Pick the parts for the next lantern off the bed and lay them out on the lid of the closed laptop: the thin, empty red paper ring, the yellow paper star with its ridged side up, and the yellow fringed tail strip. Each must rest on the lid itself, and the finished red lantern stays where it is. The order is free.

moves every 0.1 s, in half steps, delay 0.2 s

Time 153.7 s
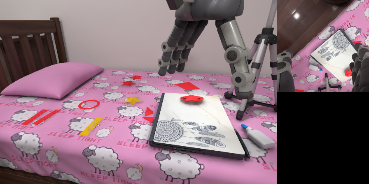C523 R533527336500600500449500586152t500408676i530590678m500590678r470590678e455410298

hold
Ri500503499r500503499
Ri500513494r500513494
Ri500520490r500520490
Ri500527483r500527483
Ri500521485r500521485
R500500500i500513490r500513490
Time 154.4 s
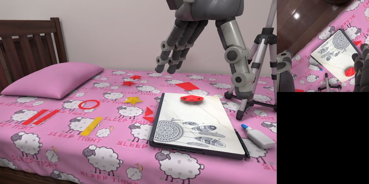C523 R533527336500600500449500586152t500407676i530611668m500590678r470611668e455410298

Ri500507494r500507494
hold
Rt500501500m500499500
R494504513t500509500m500491500
R487512532t500512500m500488500
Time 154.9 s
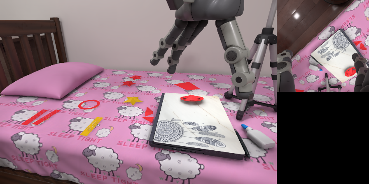C523 R533527336500600500449500586152t500407676i530624657m500590678r470624657e455410298

R478522556500498500500t500511499m500489499
R470528571500496500500t500509499m500490499
R465530580500492500500t500507500m500489500
R464532584500488500500t500507500m500488500
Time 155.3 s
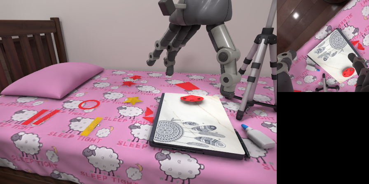C523 R529532347500600500447500585130t500421676i530625657m500575678r470625657e456411303

R464534586500484500500t500507500m500488500
R466532586502484500500t500507500m500488500
R464532584502484500500t500508500m500488500
R464532584502484500500t500508499m500488500
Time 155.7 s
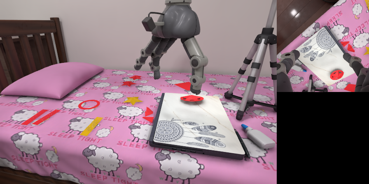C523 R522538363500600499440500580110t500428676i530625657m500562678r470625657e459415312

R464532584500486500500t500509499m500488496
R466532584500486500500t500509500m500488491
R464534584502484500500t500510500
R463536582502484500500t500510500m500495492
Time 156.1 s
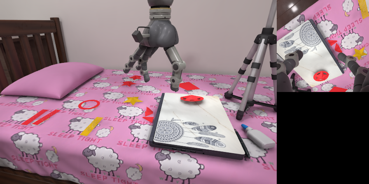C523 R514545382499600499431500572085t500437676i530625657m500546676r470625657e462421322

R466536584502484498500t500510500
R466540584500484498500t500511494
R467542580500484500500t500512489
R467546578502486500500t500509495i500499501m500496499r500499501
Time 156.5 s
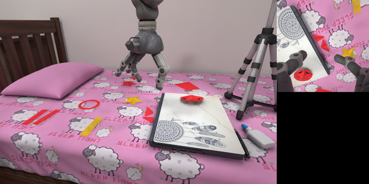C523 R506553401500600500423500563067t500448676i530625657m500538666r470625657e463429334

R468544573502488500500t500508503i500494505m500486496r500494505
R470542569502492500500t500500498i500500501m500501500r500500501
R474538560t500503496m500499499
R479532550t500507495i500496503m500493498r500496503
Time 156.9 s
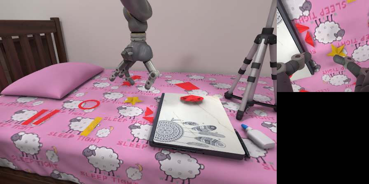C523 R499563418500600500417500555047t500460671i530622659m500531664r470622659e463439346

R483524539t500499496i500502499m500504501r500502499
R488518528
R492510517t500495498
R497504508
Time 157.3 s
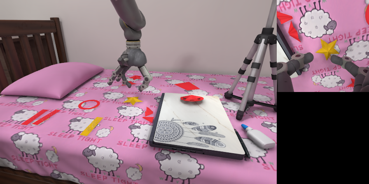C523 R494570429500600500417500555049t500463664i530624658m500534665r470624658e462446353

R500500502
R500500500500498500500m500501500
hold
hold
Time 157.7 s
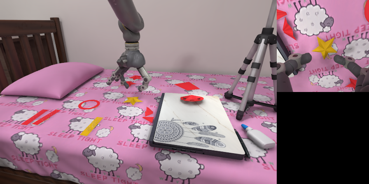C523 R494571430500600500416500555054t500460663i530625657m500537665r470625657e462447354

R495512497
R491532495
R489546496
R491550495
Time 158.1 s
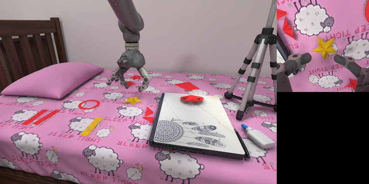C523 R493573429500600500416500554055t500460663i530625657m500538665r470625657e462448355

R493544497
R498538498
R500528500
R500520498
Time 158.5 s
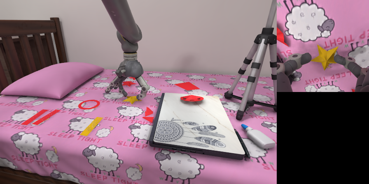C523 R491583429500600500416500554055t500460663i530625657m500538665r470625657e463454357

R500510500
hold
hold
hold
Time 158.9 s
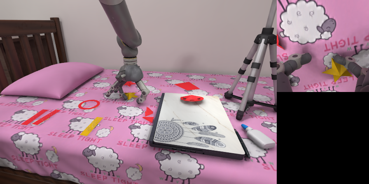C523 R492586429500600500416500554055t500460662i530625657m500538665r470625657e463455357

R500486500t500499502
R498462502500502500500m500500501
R494442515500504500500
R488442528500506500500t500501500
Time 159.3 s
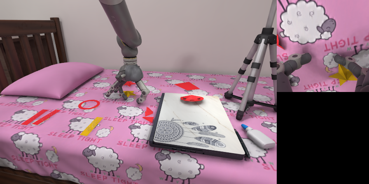C523 R492584429500600500416500554056t500459663i530625657m500538665r470625657e462452357

R483466547500508500500t500501499
R476490560500510500500
R478504560500510500500
R481504549500508500500
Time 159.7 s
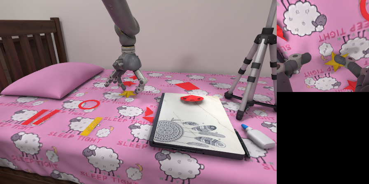C523 R488574437500600500419500559055t500460664i530625657m500538666r470625657e458452361

R485502537
R490502528500502500500
R494502515
hold
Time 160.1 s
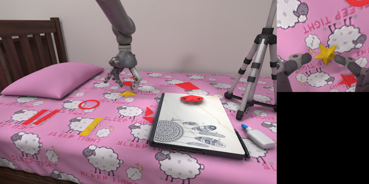C523 R485575447500600500422500563055t500460663i530625657m500538666r470625657e455458367

hold
hold
R500520502
R499538506
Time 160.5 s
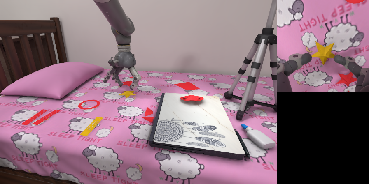C523 R484575448500600500423500563055t500460663i530625657m500538666r470625657e454458367

R499544504
R500536502
R500526500
R500518500
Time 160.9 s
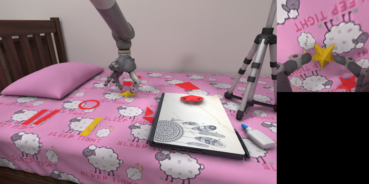C523 R484583449500600500423500563055t500460663i530625657m500538666r470625657e454465369

hold
R500502500
hold
hold
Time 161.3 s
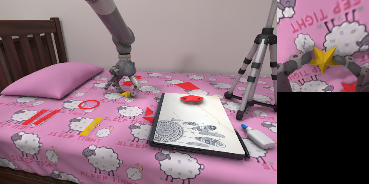C523 R484586449500600500423500563055t500460663i530625657m500538666r470625657e455466369

R500508500t500504495m500495494
R500512500
Rm500496496
R498504500t500502499m500496499
Rm500495500
Rt500502501m500495500
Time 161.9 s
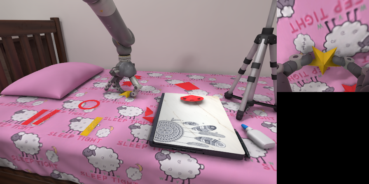C523 R484587449500600500423500563046t500464657i530625657m500533660r470625657e455467370

Rt500502501m500495500
R500498498t500498501m500499500
R500490498t500499500i500497502m500497498r500497502
R500478500i500494505m500497499r500494505
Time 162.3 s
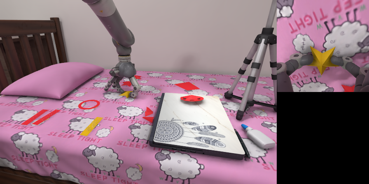C523 R484587449500600500422500563041t500465658i530625657m500529660r470625657e455467370

R500462500t500501499i500493506r500493506
R502454500i500493505r500493505
R506450497t500502499i500493505r500493505
R507448493i500494504r500494504
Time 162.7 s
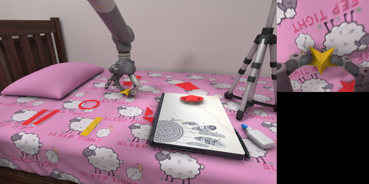C523 R484581449500600500423500563041t500464658i530618662m500528660r470618662e454462368

R509452491
R509460491
R505478493
hold
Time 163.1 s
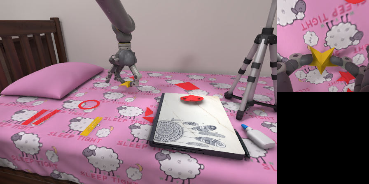C523 R485571447500600500422500563040t500464658i530612667m500528660r470612667e454454365

Ri500499501r500499501
hold
R502498498
R511492480
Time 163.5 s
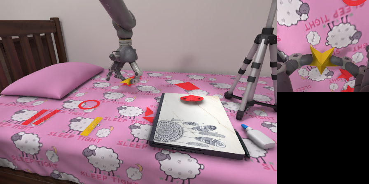C523 R486569447500600500423500563040t500464658i530611667m500528660r470611667e454454365

R522486458
R533482437500500502500m500498499e529462451
R540480426
R544486415502498502500
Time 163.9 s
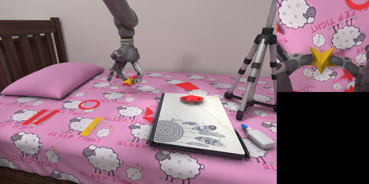C523 R490566438500600500422500563040t500464658i530611668m500527660r470611668e458448359

R545492409
R547496406500500502500
R547498408500500502500
R548500410500498502500
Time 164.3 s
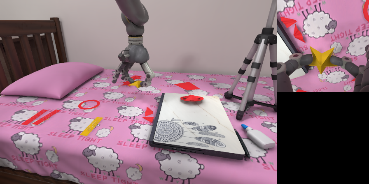C523 R500564419499600502422498562040t500464658i530611668m500527660r470611668e464439345

R549500408500498502500m500498499
R549500408
R547500408500500502500
R547500408501498504500
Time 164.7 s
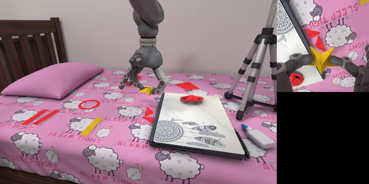C523 R511564398498600502421497561040t500464658i530611668m500527660r470611668e469435332

R547500408
R547500408
R548502410
R544512415500500502500
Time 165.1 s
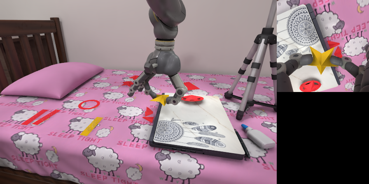C523 R523564376496600503421495561040t500464658i530611668m500527660r470611668e473433319

R539524424
R530540443
R519552465
R510552482
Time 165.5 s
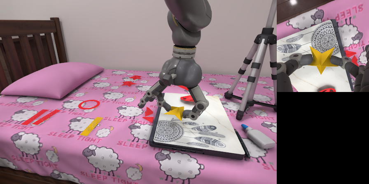C523 R530569362495600504421494560040t500464658i530611668m500527660r470611668e478436309

R503544492500500498500
R502532498
R500520500
R500510500
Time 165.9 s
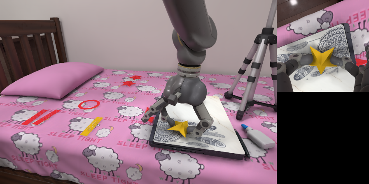C523 R531579359495600503421494560040t500464658i530611668m500527660r470611668e481442310

hold
hold
hold
R500498500t500501500m500499500
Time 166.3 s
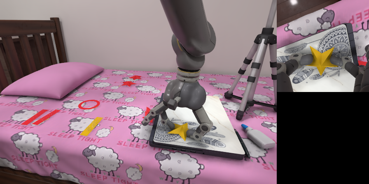C523 R531581359496600503421495560040t500464658i530611668m500527659r470611668e481442310

R500496500t500499500m500499500
R500496500t500499502m500502500
R500492500t500497505m500503500
R498474502t500495508i500504497m500510505r500504497
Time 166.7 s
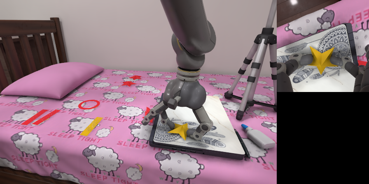C523 R531580359496600503421495560040t500464658i530611668m500527660r470611668e481442310

R496450503t500497504i500509494r500509494
R485428510t500500499i500510492m500507504r500510492
R471420520i500508493r500508493
R451434535i500505496r500505496
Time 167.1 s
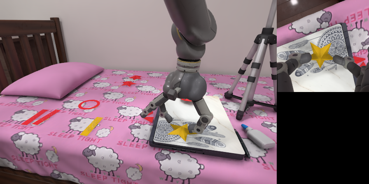C523 R530570360496600504420495560053t500460664i530620662m500536664r470620662e477435309

R430456549
R419478556498500500500t500499501i500503497r500503497
R418492558498502498500i500505496r500505496
R416498561t500499501
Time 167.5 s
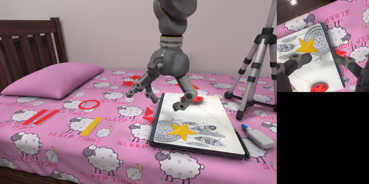C523 R516559370496600503421495561053t500461662i530621661m500538665r470621661e469425313

R414500561i500505496r500505496
R416500559498500500500i500504496r500504496
R416500559498502500500i500502498r500502498
R416498561500502498500
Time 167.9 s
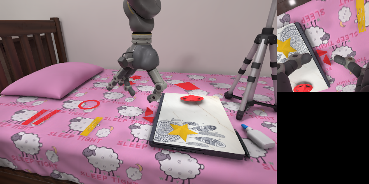C523 R495559385498600502421497562054t500460663i530624657m500538665r470624657e462421322

R416498559
R416500559500500500500
R416502561498500500500
R416508559498500498500
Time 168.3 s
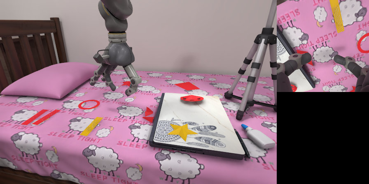C523 R478559397499600501422498562054t500460663i530625657m500538665r470625657e454419332

R418514558500502498500
R425524553
R436532546500500500500
R449536536
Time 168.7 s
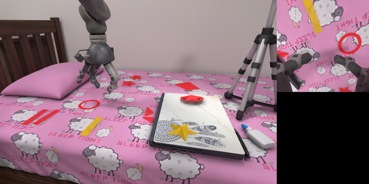C523 R461562409500600500422500563054t500460663i530625657m500538665r470625657e447421344

R460534528
R471528520
R480522515
R489512508
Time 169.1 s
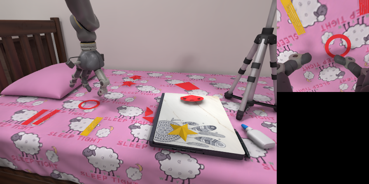C523 R451570416500600500422500563054t500460663i530625657m500538665r470625657e444426352

hold
hold
R502520498t500502497m500496495
R501542496t500512494m500488495
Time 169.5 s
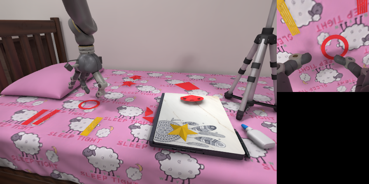C523 R450571417500600500422500563054t500460663i530625657m500538665r470625657e444427354

R499550496t500511495m500488496
R500548498m500494499
R502542500t500504499m500495500
R502534500t500503500m500497500
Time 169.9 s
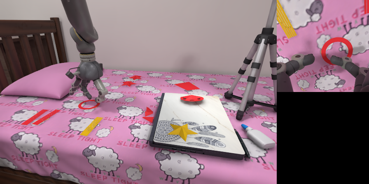C523 R450581416500600500422500563033t500470658i530625657m500526660r470625657e446433358

R500522500t500504500i500499501m500499499r500499501
R500516500t500505499i500494505m500498498r500494505
R500508500t500499500i500499500m500499500r500499500
Rt500500499i500497502m500496499r500497502
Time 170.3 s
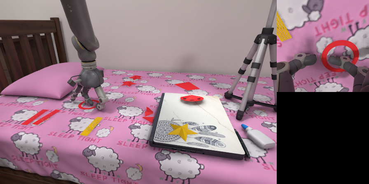C523 R450587417500600500422500563026t500474657i530623658m500524659r470623658e446437361

Ri500494505r500494505
Rt500500501i500503498m500501501r500503498
Ri500502498
R500504500i500505495r500505496
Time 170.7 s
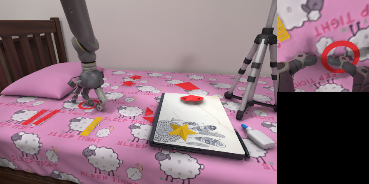C523 R450587417500600500422500563023t500474657i530620661m500521659r470620661e446437361

R500506500i500503497
R500506500i500502498
hold
Rm500501501
hold
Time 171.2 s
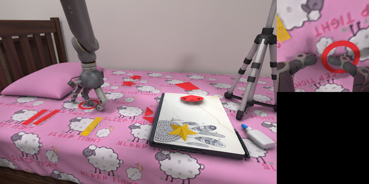C523 R450588416500600500422500563026t500474657i530624657m500523659r470625657e446437361

Rt500504501m500497501
Rt500505501m500496501
Rm500496501
Rt500504500m500495500
Rm500495500
Rt500503500m500495500
Rt500503501m500496501
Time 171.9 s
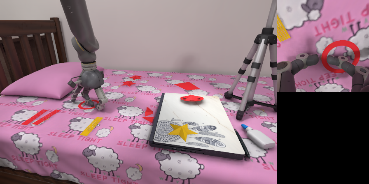C523 R450588417500600500422500563015t500479657i530624657m500518660r470625657e446437361

Rt500503501m500496501
Rt500503501m500496501
Rt500504500m500495500
Rt500504500m500495500
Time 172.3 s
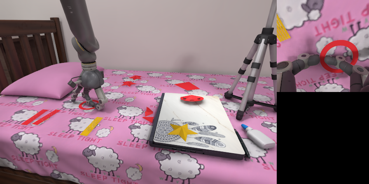C523 R450588417500600500422500563007t500482658i530624657m500513660r470625657e446437361

Rt500504500m500495500
Rt500504500m500496500
Rt500504500m500496500
Rt500504500m500496500
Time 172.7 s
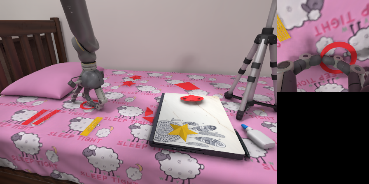C523 R450588417500600500422500563000t500486657i530624657m500507660r470625657e446437361

Rt500499500m500499500
Rt500502499i500499501m500496498r500498502
Ri500497503r500494505
R500504498i500495504r500492506
R500496498i500493505r500493506
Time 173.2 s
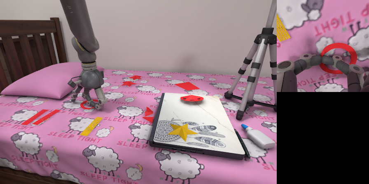C523 R450588417500600500422500563000t500486658i530624657m500506660r470624658e446437361

R500484498i500493506r500492506
R500466498i500495504r500492506
R502452500i500495504r500496503
R506446499i500493505r500496503
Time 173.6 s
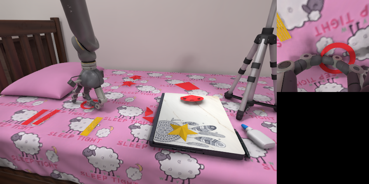C523 R450585416500600500422500563000t500486658i530617663m500506660r470614665e446434359

R508446497i500494504
R512452496i500494504r500498501
R512462496i500495503
R510478497
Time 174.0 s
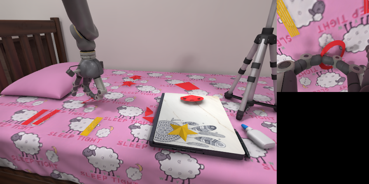C523 R452572416500600501422500563000t500486658i530609669m500506660r470609669e445427353

Rr500498501
Rr500497502
Rr500497502
Rr500497501
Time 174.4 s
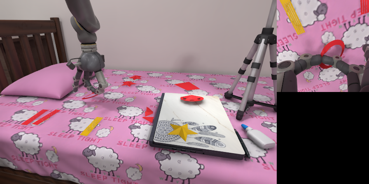C523 R453570415500600500422500563000t500486658i530606670m500506660r470608669e445425351

R502498500
R517484493
R536468487
R559458477
R575458473500498502500
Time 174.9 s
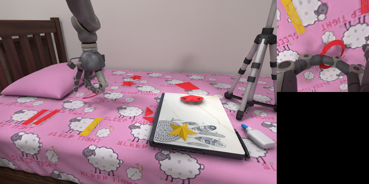C523 R456567414500600500422500563000t500486658i530606671m500506660r470605671e446424348

R588466469500496502500
R596480464500496502500
R600490465500496502500
R600498465
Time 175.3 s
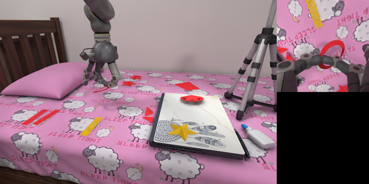C523 R473559408499600501421499561000t500486658i530606671m500506660r470605671e453422338

R602500463502496500500
R600500463502496500500
R600500463500496500500
R602502465500496500500
